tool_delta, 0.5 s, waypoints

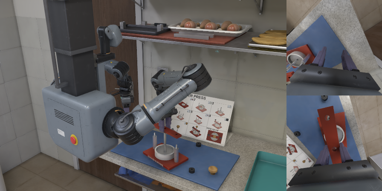R 92 759 1402, 0 100 0, -77 0 -64, 35. L -122 765 1593, 0 100 -1, -16 0 99, 50. Base. Camera 951, -1 38 93, 100 3 0

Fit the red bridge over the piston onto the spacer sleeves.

R501500543500500500488 L499500500 B500500500
